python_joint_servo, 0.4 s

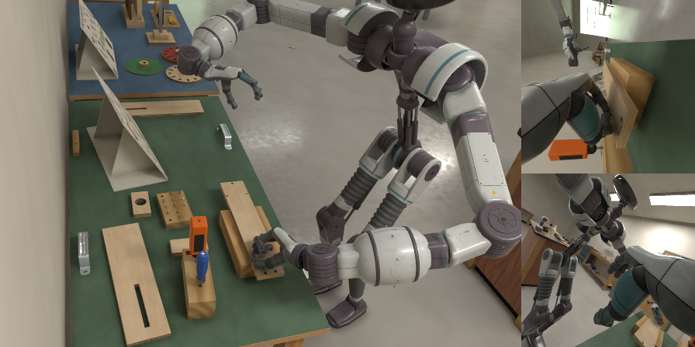R joints 98 74 -93 100 -22 95 74, 454 -329 1036, -39 51 -77, -44 63 64, 96, tips 21 0 153, 29 117 155, 6 117 154. L joints 71 59 -67 89 141 -46 -141, 739 238 879, 63 -46 -63, 45 87 -19, 0, tips 22 -48 133, 28 -68 136, 9 -55 79. Torso joints 488. Base. Camera 1323 1001 1888, -48 -64 -60, -85 51 13
right.servo_j([1.710, 1.300, -1.623, 1.754, -0.387, 1.659, 1.298])
right.gripper.move(0.096)
right.move_thumb(0.021, 0.000, 0.153)
right.move_index(0.029, 0.117, 0.155)
right.move_middle(0.006, 0.117, 0.154)
left.servo_j([1.242, 1.035, -1.173, 1.551, 2.464, -0.806, -2.469])
left.gripper.move(0.000)
left.move_thumb(0.022, -0.048, 0.133)
left.move_index(0.028, -0.068, 0.136)
left.move_middle(0.009, -0.055, 0.079)
torso.move(0.488)
base.move(0.000, 0.000, 0.000)

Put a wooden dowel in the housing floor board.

right.servo_j([1.712, 1.299, -1.622, 1.753, -0.386, 1.660, 1.300])
right.gripper.move(0.097)
right.move_thumb(0.021, -0.001, 0.153)
left.servo_j([1.214, 1.024, -1.141, 1.546, 2.441, -0.813, -2.462])
left.move_thumb(0.027, -0.061, 0.127)
left.move_index(0.030, -0.054, 0.127)
